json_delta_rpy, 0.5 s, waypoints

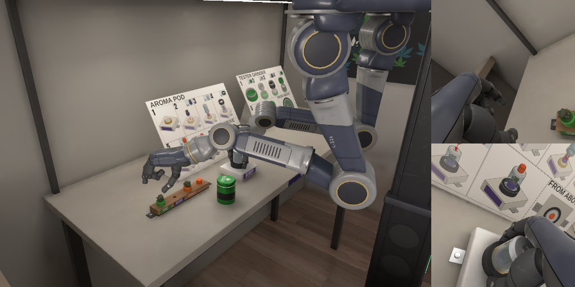R 442 -26 45, 0 0 -100, 97 -26 0, 52, tips 15 13 124, 21 81 125, 4 80 125, -12 75 122, -27 77 109. L 420 362 131, 29 28 -91, -78 -49 -40, 25, tips 15 -19 124, 15 -75 126, 6 -44 74, -10 -40 66, -21 -39 60. Base. Camera -186 794 550, 62 -69 -39, -75 -67 -1

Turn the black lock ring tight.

{"right": {"position": {"x": 2.7, "y": -1.3, "z": 0.3}, "rotation": {"roll": -0.4, "pitch": -0.2, "yaw": -58.2}, "grip": 0.39, "thumb": {"thumb_x": 1.5, "thumb_y": 19.0, "thumb_z": -2.9}, "index": {"index_x": -0.5, "index_y": -10.6, "index_z": -1.1}, "middle": {"middle_x": 0.4, "middle_y": -6.3, "middle_z": -1.2}, "ring": {"ring_x": 0.0, "ring_y": -0.4, "ring_z": 0.0}, "little": {"little_x": 0.1, "little_y": -0.2, "little_z": 0.0}}, "left": {"position": {"x": 0.4, "y": 0.4, "z": -0.3}, "thumb": {"thumb_x": 0.1, "thumb_y": 0.0, "thumb_z": 0.0}, "index": {"index_x": -0.1, "index_y": 0.2, "index_z": 0.0}, "middle": {"middle_x": -0.8, "middle_y": -0.2, "middle_z": -0.7}, "ring": {"ring_x": 0.0, "ring_y": 0.0, "ring_z": -0.9}, "little": {"little_x": 0.2, "little_y": 0.1, "little_z": 0.1}}, "base": {"forward": -0.1, "left": -0.1, "turn_left": 0.0}}
